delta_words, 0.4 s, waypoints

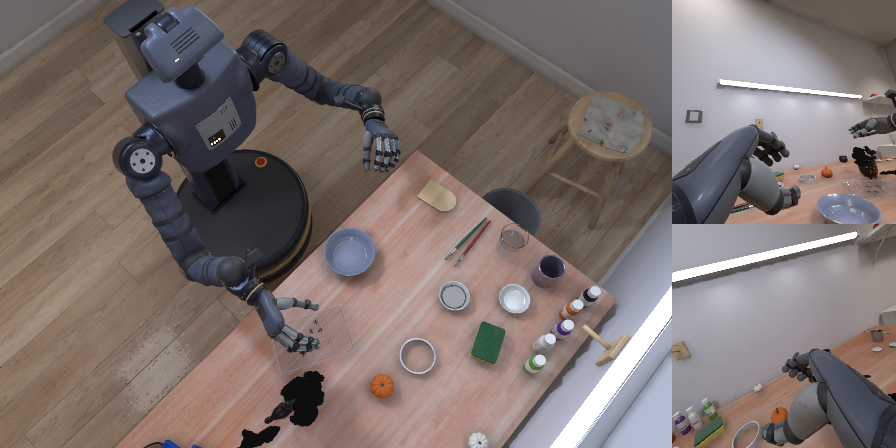R -108 1284 331, 91 40 -10, 3 -30 -95, 77, tips 15 1 124, 21 94 125, 4 94 125, -12 95 122, -27 95 107. L 39 1339 768, -16 40 -90, -47 77 43, 43, tips 15 -18 124, 21 -75 125, 4 -77 125, -12 -76 122, -27 -78 109. Camera 1505, -4 91 41, 100 4 0

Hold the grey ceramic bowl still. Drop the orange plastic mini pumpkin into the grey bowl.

R right 102 down 51 near 43 tipaway 1 cw 11 tipleft 7 open 1t500499500i500500500m500501500r500500500l500500500 L left 26 down 39 near 49 tipaway 4 cw 13 tipright 16 close 10t500498500i500502500m500503500r500502500l500501500
